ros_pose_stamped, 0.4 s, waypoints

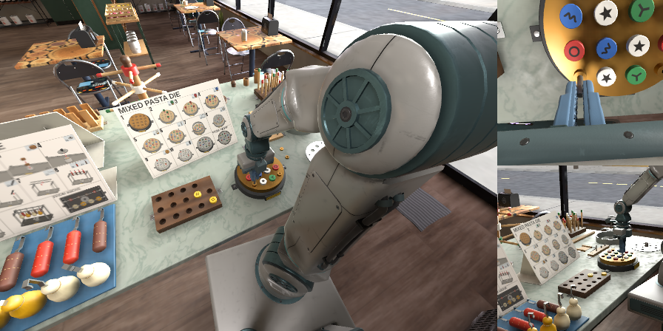R 349 -7 107, 0 1 -100, 15 -99 -1, 6. Camera -4 127 628, 61 -19 -77, -30 -95 0
pose: {position: {x: 0.3494, y: -0.0072, z: 0.1066}, orientation: {x: -0.997, y: -0.074, z: 0.000, w: 0.003}}
gripper: {position: 0.0064}

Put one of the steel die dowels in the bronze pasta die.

pose: {position: {x: 0.3496, y: -0.0070, z: 0.0923}, orientation: {x: -0.997, y: -0.074, z: 0.000, w: 0.003}}
gripper: {position: 0.0004}
